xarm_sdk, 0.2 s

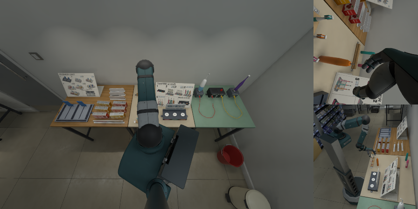R 236 -323 229, -19 -65 -73, 96 -28 -1, 50, tips 15 14 124, 24 80 126, 7 79 125. Base. Head -64 57. Camera -29 110 1098, 24 -48 -84, -90 -44 0
arm.set_servo_cartesian([236.0, -323.2, 229.1, -179.4, 42.8, 74.4])
arm.set_gripper_position(443)
arm.move_thumb(15.1, 14.5, 124.3)
arm.move_index(24.1, 79.6, 125.5)
arm.move_middle(6.6, 79.4, 125.2)
base.move(0.0, 0.0, 0.0)
head.move(-63.8, 57.4)

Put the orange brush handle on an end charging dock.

arm.set_servo_cartesian([259.6, -337.1, 230.5, -179.4, 49.9, 79.9])
arm.set_gripper_position(442)
arm.move_thumb(15.2, 14.3, 124.0)
arm.move_index(24.0, 79.3, 126.0)
arm.move_middle(5.8, 79.4, 125.0)
